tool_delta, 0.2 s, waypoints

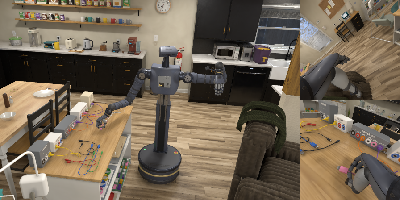R -418 1162 1847, 6 93 -36, -99 0 -16, 0, tips 18 35 106, 19 52 107, 7 44 64, -10 42 57, -22 41 52. L 585 725 1806, 0 100 0, 12 0 99, 96, tips 15 12 123, 21 -106 124, 4 -106 125, -13 -107 122, -28 -104 102. Base. Camera 1198, 2 42 91, 100 -4 0

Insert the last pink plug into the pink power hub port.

R499500499500500500500t500504498i501497498m500500500r500500500l501499501 L500500500 B500500500
